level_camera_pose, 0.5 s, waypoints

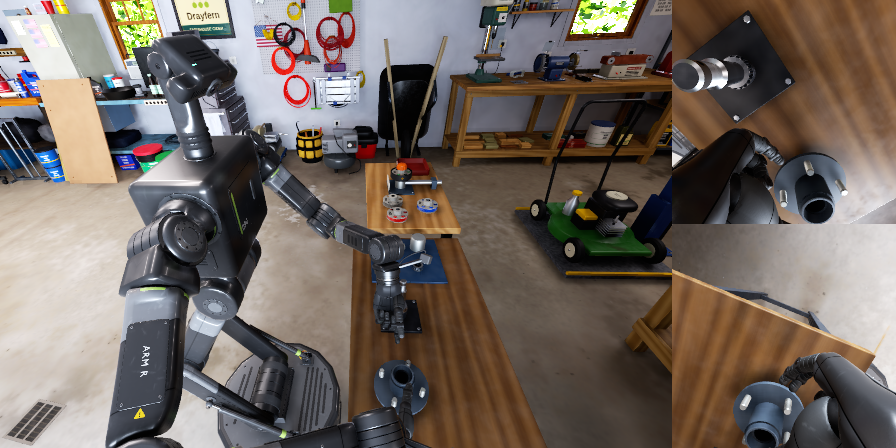R 117 680 293, 37 41 84, -8 91 -41, 72, tips 15 3 125, 24 90 125, 6 90 125, -10 40 66, -22 39 60. L 130 680 465, 3 42 -91, -3 -91 -42, 49, tips 15 -3 125, 15 -90 126, 7 -44 74, -10 -41 66, -22 -40 59. Base. Camera 776, -3 57 82, 100 4 0
R529670323537541584492591459072t500500500i500500500m500500500r500500500l500500500 L533670366503542409497409458049t500500500i500500500m500500500r500500500l500500500 B500500500

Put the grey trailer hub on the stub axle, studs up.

R530682328537542583492590458072i500499500r499500500l501500500 L532682361503541409497409459049l500500499
